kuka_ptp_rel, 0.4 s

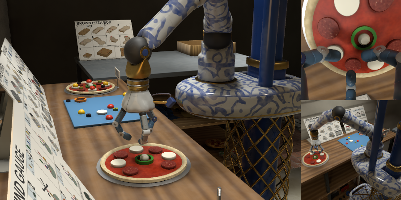R joints -61 51 -34 88 33 51 -16, 471 331 61, 1 0 -100, 85 53 1, 37, tips 0 -26 133, 23 13 133, -24 14 133. Torso joints 522. Base. Camera 743 1281 459, -30 -91 -27, -95 31 -1

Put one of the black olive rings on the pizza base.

PTP_REL {A1 8.81, A2 -7.47, A3 -0.14, A4 10.47, A5 -2.16, A6 -3.60, A7 -19.93}
GRIP(31.0)
SET_thumb({thumb_x 0.0, thumb_y 1.6, thumb_z -1.3})
SET_index({index_x -4.0, index_y -2.3, index_z -1.3})
SET_middle({middle_x 5.0, middle_y -2.3, middle_z -1.4})
